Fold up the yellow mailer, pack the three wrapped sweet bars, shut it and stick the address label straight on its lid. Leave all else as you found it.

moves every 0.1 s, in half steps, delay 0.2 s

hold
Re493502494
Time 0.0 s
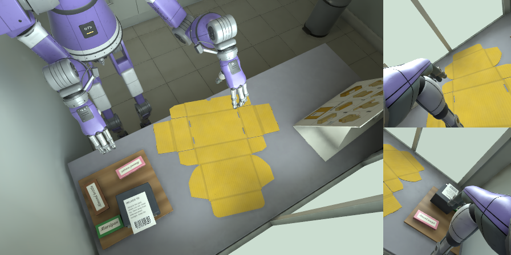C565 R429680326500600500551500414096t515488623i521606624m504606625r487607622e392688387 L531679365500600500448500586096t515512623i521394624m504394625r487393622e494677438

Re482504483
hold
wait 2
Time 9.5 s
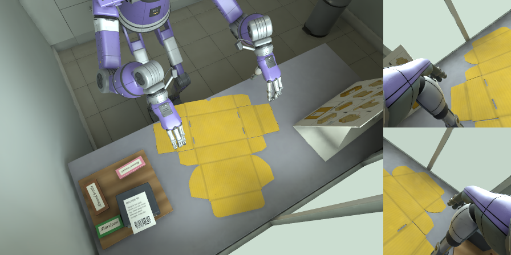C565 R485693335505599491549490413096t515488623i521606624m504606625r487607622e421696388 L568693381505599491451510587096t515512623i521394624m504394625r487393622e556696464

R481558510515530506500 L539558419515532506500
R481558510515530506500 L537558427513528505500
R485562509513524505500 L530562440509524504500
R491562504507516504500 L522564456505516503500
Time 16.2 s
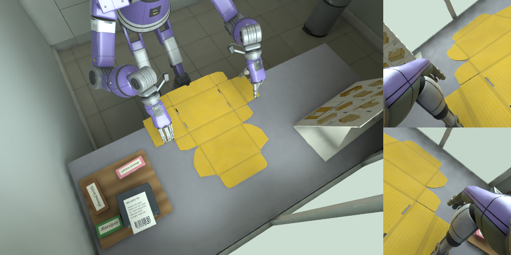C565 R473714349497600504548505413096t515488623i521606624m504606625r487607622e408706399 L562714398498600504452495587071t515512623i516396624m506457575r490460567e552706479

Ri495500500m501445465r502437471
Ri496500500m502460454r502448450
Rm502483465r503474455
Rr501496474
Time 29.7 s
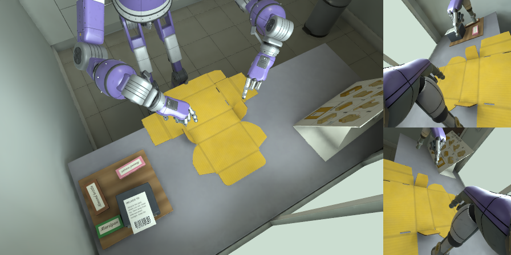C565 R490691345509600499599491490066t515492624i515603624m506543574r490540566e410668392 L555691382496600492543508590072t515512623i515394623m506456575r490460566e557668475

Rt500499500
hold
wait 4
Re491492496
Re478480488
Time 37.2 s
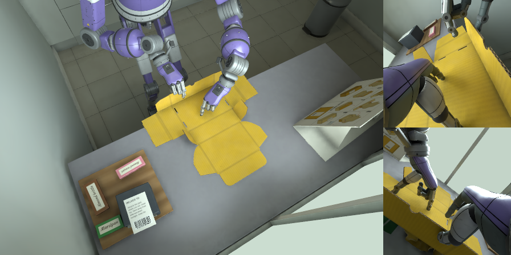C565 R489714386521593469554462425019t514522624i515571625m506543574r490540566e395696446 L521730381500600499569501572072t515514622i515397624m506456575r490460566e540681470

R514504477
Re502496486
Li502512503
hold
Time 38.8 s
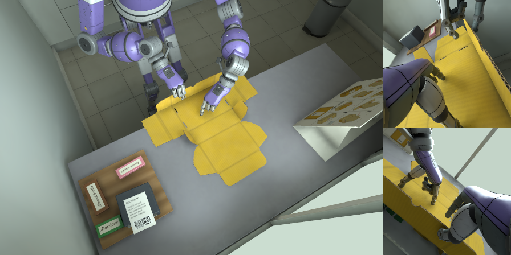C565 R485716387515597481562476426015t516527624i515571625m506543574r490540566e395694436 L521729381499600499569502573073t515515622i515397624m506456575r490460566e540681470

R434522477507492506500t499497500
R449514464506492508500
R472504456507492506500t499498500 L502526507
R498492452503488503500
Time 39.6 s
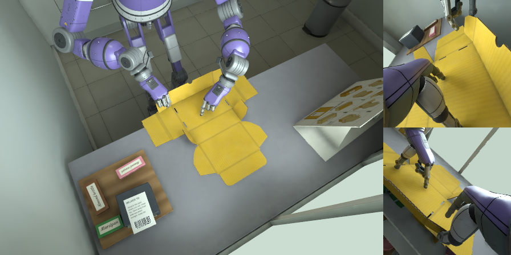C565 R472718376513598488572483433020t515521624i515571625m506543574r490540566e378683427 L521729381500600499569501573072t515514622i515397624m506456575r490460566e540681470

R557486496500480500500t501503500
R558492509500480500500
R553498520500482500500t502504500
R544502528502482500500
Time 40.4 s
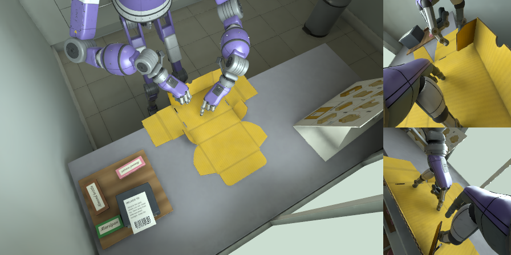C565 R491715380515599492587483454018t515524624i515571625m506543574r490540566e391684415 L521729381500600499569501573072t515514622i515397624m506456575r490460566e540681470

R442496462500534500500t501499500i499501500
R438502476500536498500t500492500i499507500
R438500484499536498500
R444500486497536497500t499493500
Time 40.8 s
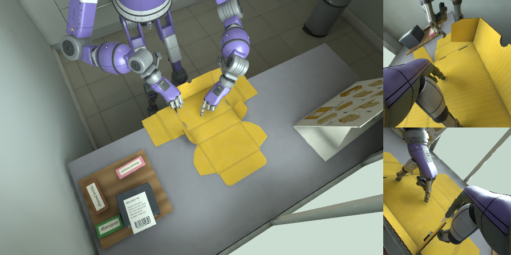C565 R481714373513598489576483437018t516524624i515571625m506543574r490540566e387683418 L521729381500600499569501573072t515514622i515397624m506456575r490460566e540680470

R455498484495534495500
R463498484496534493500
R465496485494536490500
R467498485492534490500 Li502512503
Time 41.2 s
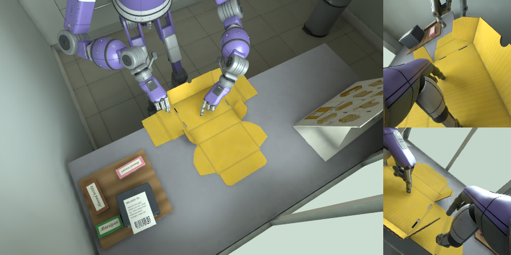C565 R470713370514598483557478420029t515516625i514578625m506543574r490540566e382685426 L521729381500600499569501573072t515514622i515397624m506456575r490460566e540680470

R464502489488534491500
R459506491486532492500
R456510495482530491500
R455514497477528492500
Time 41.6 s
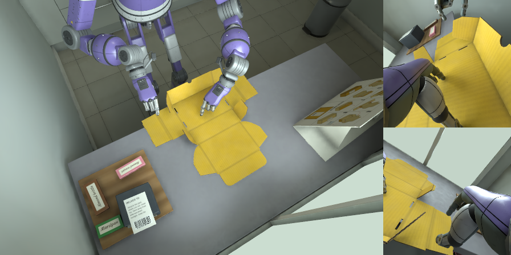C565 R463713368516596475536471412029t515516625i514578625m506543574r490540566e382688437 L521729381500600499569501573072t515514622i515397624m506456575r490460566e540680470

R457516499477526492500e503510577
R461520500475522494500e509508577
R469522500471518493500e520508582
R483526504467512493500e534506583
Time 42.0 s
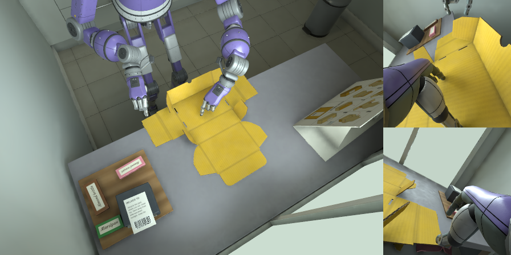C565 R453715367515589456514454412029t515516625i514578625m506543574r490540566e382691452 L521729381500600499569501573072t515514622i515397624m506456575r490460566e540681470

R492532506466506495500e539504574
R500528508473500499500e529502549
R503514503
hold
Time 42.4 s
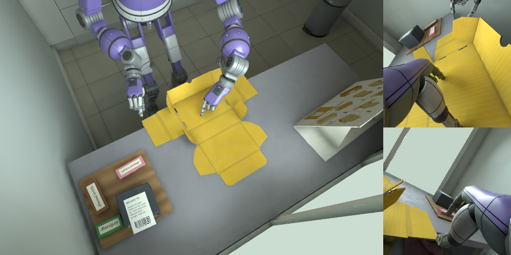C565 R449720367514576437506435424029t515516625i514578625m506543574r490540566e387692468 L521729381500600499569501573072t515514622i515396624m506456575r490460566e540680470

hold
hold
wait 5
R501534494488500499500e502504492
R505562489476498498500e504508476
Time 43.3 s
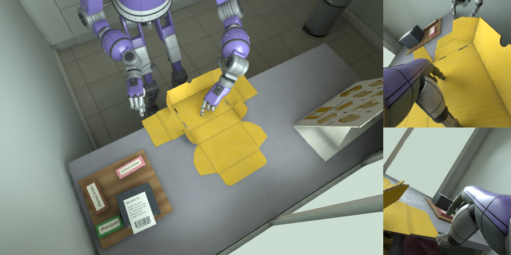C565 R449721368514574434506433426029t515516625i514578625m506543574r490540566e389692471 L521729381500600499569501573072t515514622i515396624m506456575r490460566e540681470

R514554479480496499500e512512468
R521520468e521512468 Li502512503
R525502461e526512472
R524498465e524510477
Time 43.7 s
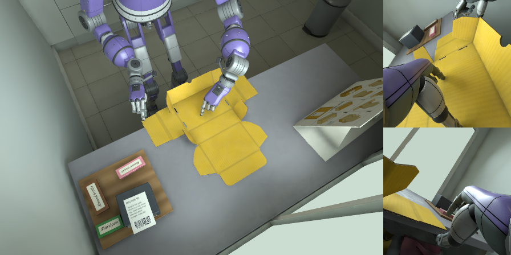C565 R450729365516566426507425434029t515516625i514578625m506543574r490540566e390693467 L521729381500600499569501573072t515514622i515396624m506456575r490460566e540681470

R514480477e517506492
R506462491e502500507
R505444497505496497500e488496505
R511436499510492494500e478494496
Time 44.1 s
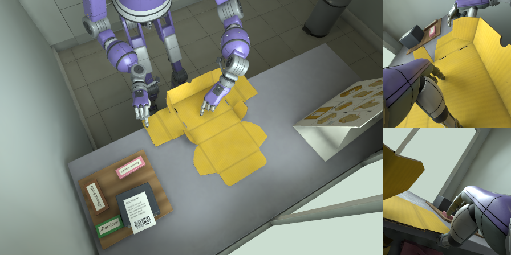C565 R454728359516566426507425435030t515516625i514578625m506543574r490540566e395695462 L521729381500600499569501573072t515514622i515396624m506456575r490460566e540681470

R518432503517490490500t500502500e466490479
R525434506523488490500
R536448511530484489500t501503500
R546466514534482490500t501504500
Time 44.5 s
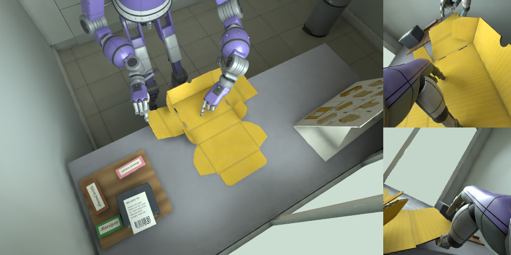C565 R456715359522569431506429430032t515514625i514578625m506543574r490540566e390694462 L521729381500600499569501573072t515514622i515396624m506456575r490460566e540681470

R553488518535482493500
R555508518535480499500
R552522515532476504500t503503500
R546526512527472509500
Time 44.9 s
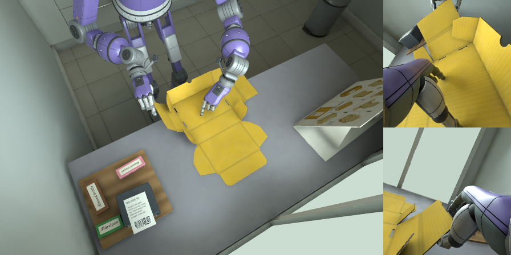C565 R465707363534580451511445417030t513516624i514578625m506543574r490540566e384692449 L521729381500600499569501573072t515514622i515397624m506456575r490460566e540681470

R540526512522470510500t503501500
R538524512519468513500e492472426
R534520511514466516500t502499500e494470426
R532514510508466517500t502498500e499472432
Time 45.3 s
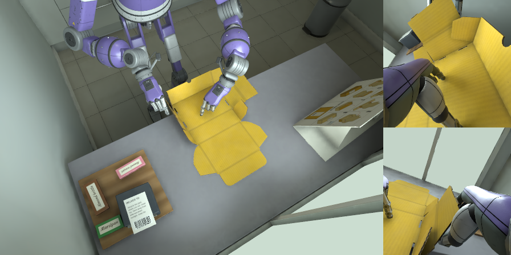C565 R475712368536590474530463412027t515519624i514578625m506543574r490540566e383689435 L521729381500600499569501573072t515514622i515397624m506456575r490460566e540681470

R531512514507468514500t502498500e505478448
R535512517503468511500t502498500
R539514518502470507500t501498500i501500501
R535516517501474502500t499499500i501499501
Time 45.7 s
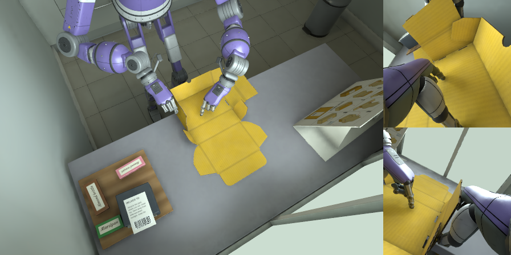C565 R481715371530595489554473420028t516517624i514578625m506543574r490540566e383683421 L521729381500600499569501573072t515514622i515397624m506456575r490460566e540681470

R502510499i502499501
R463502474i502499500 Lt497493501
R436496461502502500500t499500500
R429492457501504502500
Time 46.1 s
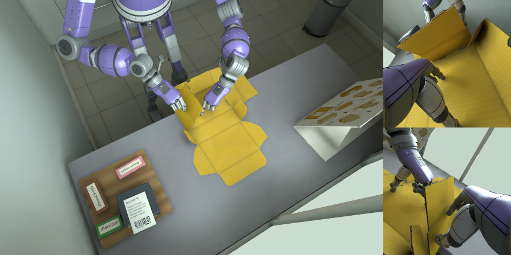C565 R486717374529596494567476430030t516516624i514578626m506543574r490540566e384681416 L521729381500600499569501573072t515514622i515397624m506456575r490460566e540681470

R427488456
R422488457501502504500 L502522507t499486504i501514504
R418486456500502506500 L506502510t500482503i500515502
R424478458500500508500t500497500i499503500 L511478513t500479503i500516501
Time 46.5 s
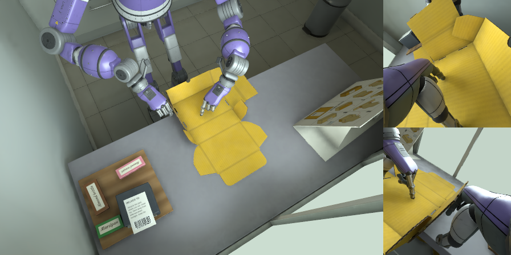C565 R472716366528596495567477429029t515516624i516577626m506543574r490540566e373671414 L521729381500600499569501573072t515514622i515396624m506456575r490460566e540681470

R461452459498490510500t500492500i499509500 L521452522i500512500
R498428460496480509500t500487500i500514500 L531432533t500490500i500507499
R518418461493474511500t500484500i500516500 L540428545t500491500i500510500
R524426469493472511500t500482499i500515499 L543430550500498500500t500491500i500512500
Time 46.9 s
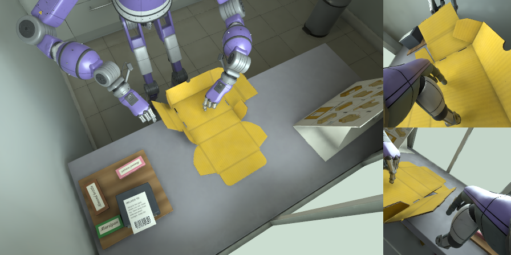C565 R458710357523597495569480430034t515513624i515581626m506543574r490540566e363657410 L523725383500600500569500572045t515494625i515412626m506456575r490460566e543680472

R531444483495470511500t500485499i500514498 L535442550500492502500t500491500i500512500
R540462498498468510500 L525456548498486501500t500492500i500505500
R546484514498466508500t500496499 L511478544498478501500t500502500
R552498524500464506500 L502490540495470503500t502486497i502518496m500500498r500500498
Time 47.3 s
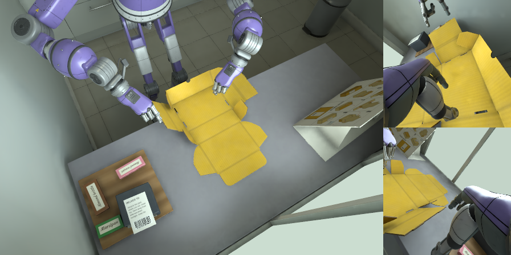C565 R462695351517598494583483446066t515491624i515602625m506543574r490540566e368651401 L532710393500600499567501574028t515484625i515425626m506456575r490460566e552677481

R555506529500464506500 L494500540495464503500t501498500i500503500m500500499r500500499
R555506529500466506500 L492504539493462502500t500492499i500506499
R554506530500466506500 L492504537493464502500t499503501i499492502m500500501r500500501
R554508530500466506500 L492504537493464502500
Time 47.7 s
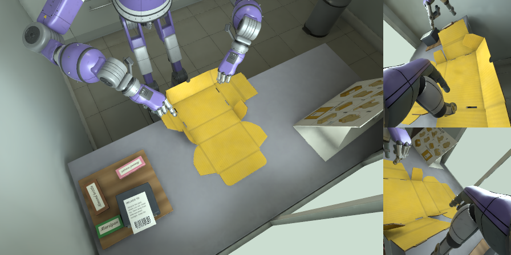C565 R472693355513599497594487469072t515488623i515606624m506543574r490540566e377654396 L533707402499600496551504586012t516474624i516437624m506457573r490460565e553679494

R558512531499466506500 L491504537493464502500
R562516532498468508500 L491506537495464503500
R567524536500468508500 L492504537495464503500
R573534535500470508500 L492504537493464502500
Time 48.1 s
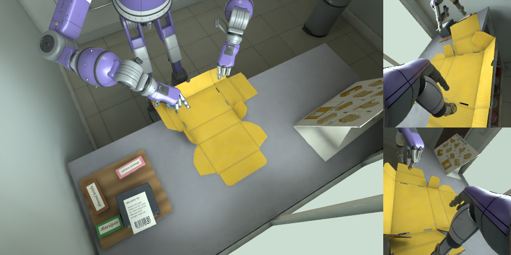C565 R484694361509600499599491493072t515488623i515606624m506543574r490540566e389658391 L531707409499600490527510596019t515477625i515429626m506456574r490460566e549682507

R573542535500472508500e579514489 L491504537494464500500
R573550535499474506500e580514496 L491506537494464500500
R557562527499480504500 L494514531496466501500
R539574518499488504500 L496524524496470501500
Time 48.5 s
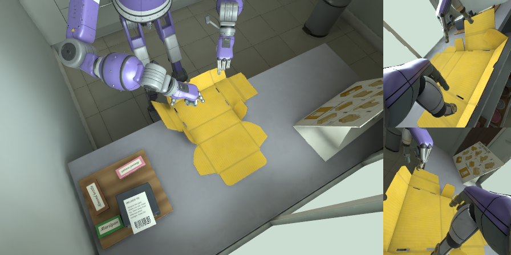C565 R498701368502600501599498515072t515488623i515606624m506543574r490540566e405661388 L529708417501599486501514599019t515477625i515429626m506456574r490460566e541686518

R520586511500494502500 L498542516498476501500
R507588504 L502554509498480500500
R498574500 L505560503500484500500
R498560500 L506562500500486500500
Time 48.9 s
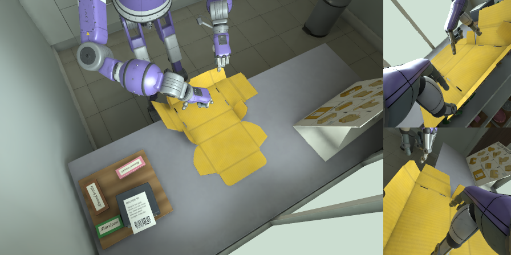C565 R507715373499600500597500525072t515488623i515606624m506543574r490540566e416666390 L529713422503598483479517596019t515477625i515429626m506456574r490460566e530690525

R500540500 L504542499
R500530500 L502518500500496498500
R500516500
hold
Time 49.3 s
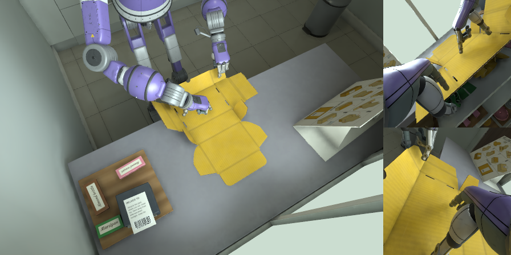C565 R507728373500600500597500525072t515488623i515606624m506543574r490540566e418670394 L530724422505598483471518594019t515477625i515429626m506456574r490460566e522691527

hold
hold
R498514500t500501500
R498522500
R498522501t500502501
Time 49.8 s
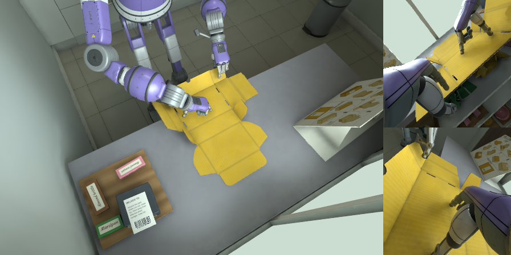C565 R507729373500600500597500525072t515487623i515606624m506543574r490540566e419671394 L530724422506598483470518594019t515477625i515429626m506456574r490460566e522692527

hold
R496522501t500504501
Rt500505501
hold
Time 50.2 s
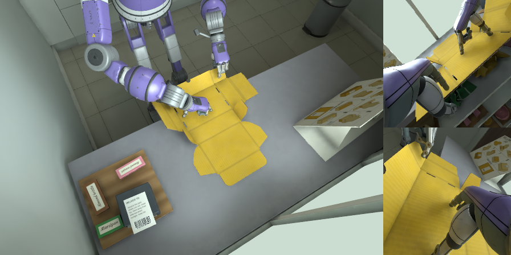C565 R508730373501600500597499525074t515485622i515605624m506543574r490540566e419671394 L530724422506598483470518594019t515477625i515429626m506456574r490460566e522692527

Rt500506502
Rt500506502 L501500496
L503500495
Rt500507501 L503500495
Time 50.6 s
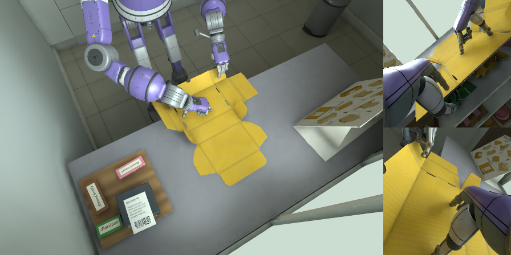C565 R507730372500600500597500525074t515486622i515606624m506543574r490540566e419671394 L530724423506598483470518594019t515477625i515429626m506456574r490460566e522692527

hold
hold
hold
Rt499506501i500498501
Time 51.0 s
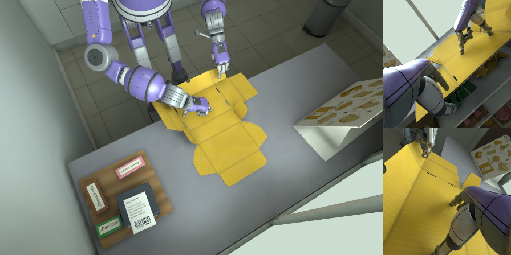C565 R507730372500600499597500525073t515486622i515607623m506543574r490540566e419671394 L530724422506598483470518594019t515477625i515429626m506456574r490460566e522692527

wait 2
Ri500497501
hold
L506498493
Rt499507502 L520490487500504500500
L529482476500508500500
Ri500496502 L527474466500514502500
L517468459500516500500
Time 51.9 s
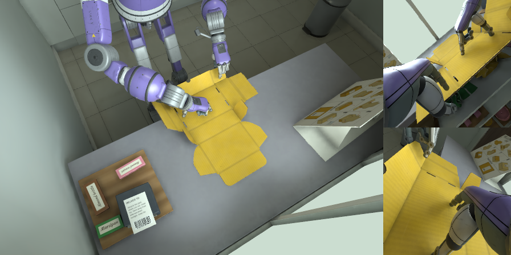C565 R507730372500600499597500525074t515486622i515607623m506543574r490540566e419671394 L531723421506598483471518594019t515477625i515429626m506456574r490460566e524692526

Rt498507501 L504466453500518500500i500500499
L489472454500520500500
L477478453500520502500t501498499
Rt498507502 L466484456502520500500t501497499
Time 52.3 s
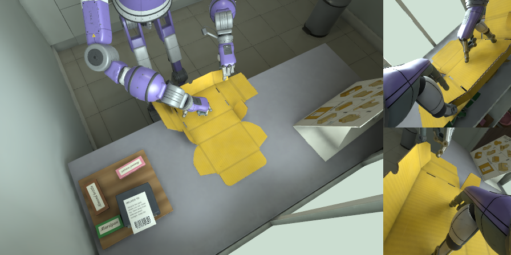C565 R508730372501600500597499525073t515485622i515605624m506543574r490540566e419671394 L535717413504598483481518597021t514479625i515429626m506456574r490460566e533690518

L457490460502520500500t502496499
Ri500498501 L454498470500518502500
L456506480500516502500t503495499
L473508491500506500500
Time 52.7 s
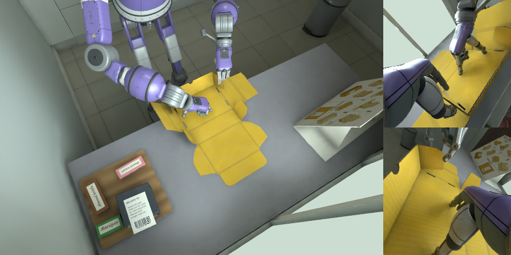C565 R508730372501600500597499525074t515485621i515605624m506543574r490540566e419671394 L528713405501599483495517598022t513480624i516429625m506456574r490460566e536690508

L516498502500486500500
Ri500498501 L551494517500470500500t502498500
L563498535500464500500t502499501
Rt498506501 L560504547498462501500t501507501i499494500
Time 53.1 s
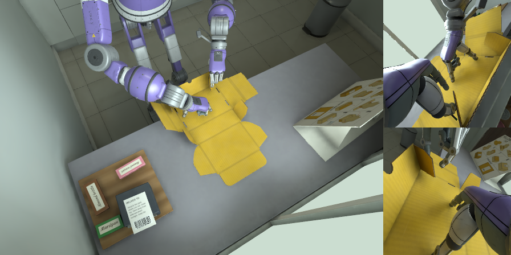C565 R507730372500600500597500525073t515486622i515606624m506543574r490540566e419671394 L524713403501598483498517598017t515475623i516429625m506456574r490460566e534691506

L556506546496464501500t499509501
L556504537492464500500i500495500
L556500525488462499500t499504500
L553498520484462498500
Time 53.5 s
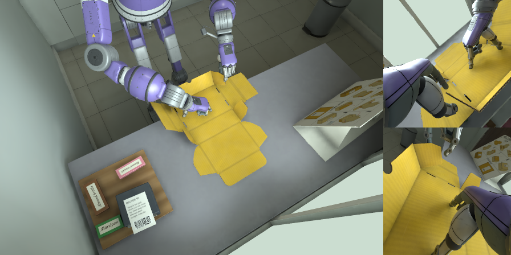C565 R507730372500600499597500525073t515487622i515606624m506543574r490540566e419671394 L536713412504598481473519594024t516480624i515424625m506456574r490460566e531692515

L544500522483464496500
L537504526484466492500
L529508530482464489500
L524512533483464487500
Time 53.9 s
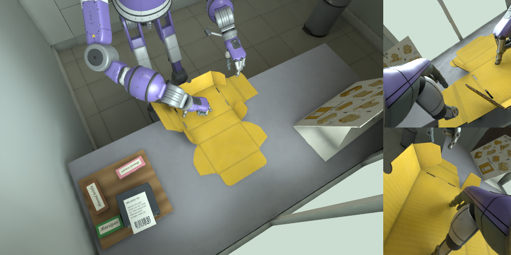C565 R507730372500600500597500525073t515486622i515606624m506543574r490540566e419671394 L547713417511596473450529581029t515484624i515423625m506456574r490460566e522693522

L522514537485464486500e412504521
L520516534485468486500e431498519
L516518527482472483500e440494517
L509524521479480478500e438492515
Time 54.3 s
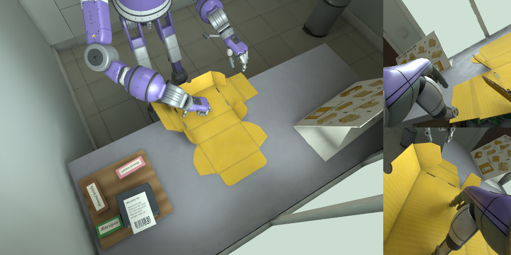C565 R507730372500600500597500525073t515486622i515606624m506543574r490540566e419671394 L553714424526590466434543562029t515484624i515423625m506456574r490460566e505695527

L501530513478490472500e438490509
L494532507482498473500e450492504
L494522500490500483500e469496498
hold
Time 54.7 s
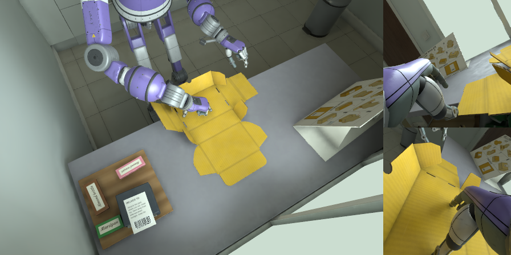C565 R507730372500600500597500525073t515486622i515606624m506543574r490540566e419671394 L555718428544580459434560545029t515484624i515423625m506456574r490460566e493693530

L503500497
hold
hold
hold
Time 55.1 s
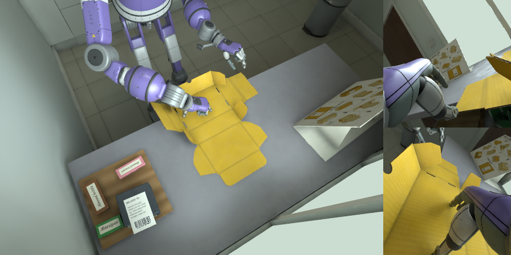C565 R507730372500600499597500525073t515486622i515606624m506543574r490540566e419671394 L555721428550574455438567542029t515484624i515423625m506457574r490460566e489693530

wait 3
L500528498494500490500e504502499
L498556500490500483500e531504502
L501554490490500483500e552508497
L513524474492500490500e557510486
L522506464e550510476
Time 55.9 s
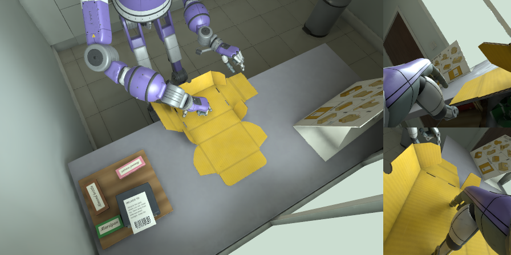C565 R507730372500600500597500525073t515486622i515606624m506543574r490540566e419671394 L554727429556568452444573539029t515484624i515423625m506457574r490460566e491693530

Ri501498501 L525502461e544510474
L518492470e539506483
L510470484e523500500
L502450492501502504500
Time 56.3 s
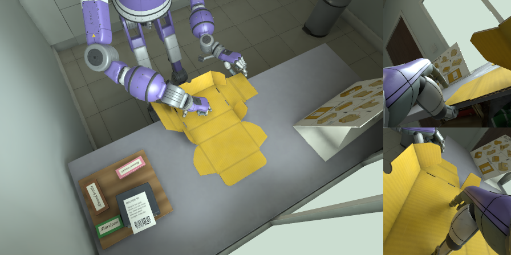C565 R507730372500600500597500525073t515486622i515606624m506543574r490540566e419671394 L558729422558565450446576536029t515484624i515423625m506456574r490460566e502695526

L498442493500506508500t500499500
Ri500497501 L493436488500508516500
L486432482500512523500
L479440476501514527500
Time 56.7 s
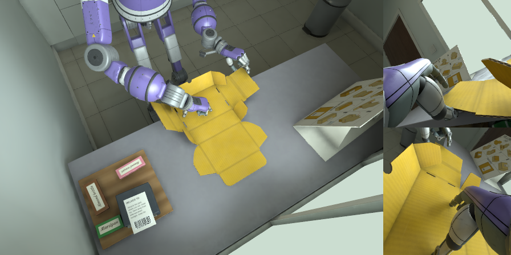C565 R507730372500600499597500525073t515486622i516606624m506543574r490540566e419671394 L558719420554567449444573538031t515486625i515423625m506457574r490460566e504695527

L471454470504516532500t500497500
L464476464510518534500
L459498460514520535500
L461516461515522529500t502497500
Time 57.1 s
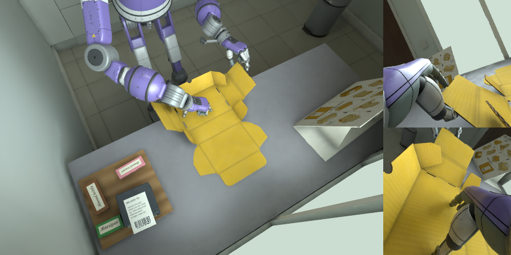C565 R507730372500600499597500525073t515486622i515606624m506543574r490540566e419671394 L552707415533577446434560545031t514486624i515423625m506457574r490460566e510694527

L462524461519526523500
L467528467520530518500t503498500
L473528470521532514500
L474524473520534509500t503500500
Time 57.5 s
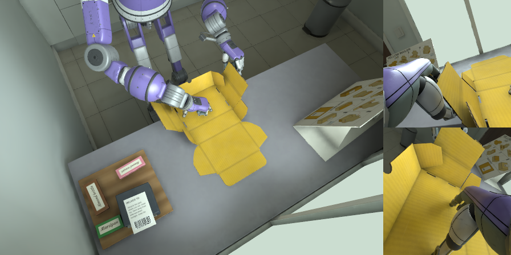C565 R507730372500600499597500525073t515486622i515606623m506543574r490540566e419671394 L543710408510588453434542563028t513483624i515423625m506457574r490460566e522693522

L474516475520534503500t503501500
L473512477517532498500
Ri500496501 L471512476515532498500t503502500e549478469
L469514476511532499500t502502500
